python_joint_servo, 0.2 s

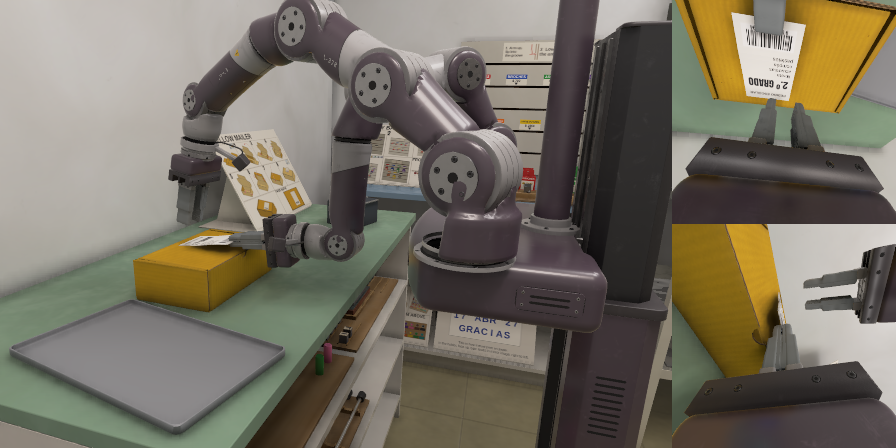R joints -42 31 57 87 43 -81 87, 504 3 893, 99 -2 -10, 10 0 99, 0. L joints -18 49 -1 72 -5 49 17, 594 28 939, 21 0 -98, 7 100 1, 24. Torso joints 656. Base. Camera 33 815 1161, 30 -92 -24, -95 -32 2
right.servo_j([-0.725, 0.544, 1.003, 1.525, 0.751, -1.419, 1.520])
right.gripper.move(0.000)
left.servo_j([-0.319, 0.848, -0.010, 1.257, -0.086, 0.848, 0.300])
left.gripper.move(0.024)
torso.move(0.656)
base.move(0.000, 0.000, 0.000)

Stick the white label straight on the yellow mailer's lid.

right.servo_j([-0.725, 0.543, 1.003, 1.526, 0.750, -1.418, 1.520])
left.servo_j([-0.358, 0.938, 0.003, 1.192, -0.090, 0.814, 0.398])
